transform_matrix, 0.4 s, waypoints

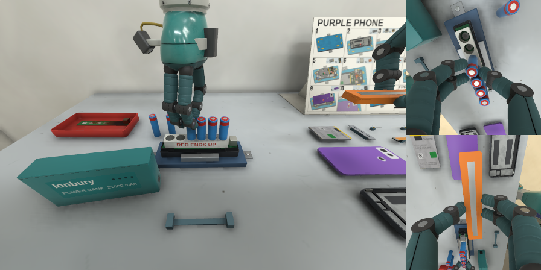R 367 -263 170, -1 1 -100, -100 -2 1, 18, tips 0 -18 145, 12 18 146, -12 18 146. L 413 21 105, -2 0 -100, 93 -37 -2, 14, tips 0 16 146, 12 -16 147, -12 -13 146. Base. Head 0 38. Camera 191 0 236, 79 0 -62, 0 -100 0
right matrix: 0.015 -1.000 -0.008 0.367 -1.000 -0.015 0.008 -0.263 -0.008 0.008 -1.000 0.170; gripper: 0.018; thumb: 0.000 -0.018 0.145; index: 0.012 0.018 0.146; middle: -0.012 0.018 0.146
left matrix: 0.371 0.928 -0.023 0.413 0.928 -0.371 0.001 0.021 -0.008 -0.022 -1.000 0.105; gripper: 0.014; thumb: 0.000 0.016 0.146; index: 0.012 -0.016 0.147; middle: -0.012 -0.013 0.146
base: 0.000 0.000 0.000
head: -0.002 0.664

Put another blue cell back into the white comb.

right matrix: 0.015 -1.000 -0.008 0.367 -1.000 -0.015 0.008 -0.263 -0.008 0.008 -1.000 0.171; gripper: 0.004; thumb: 0.000 0.013 0.128; index: 0.012 -0.005 0.136; middle: -0.012 -0.006 0.135
left matrix: 0.372 0.928 -0.023 0.462 0.928 -0.372 0.001 0.057 -0.008 -0.021 -1.000 0.127; gripper: 0.026; thumb: 0.000 0.022 0.146; index: 0.012 -0.020 0.147; middle: -0.012 -0.020 0.147
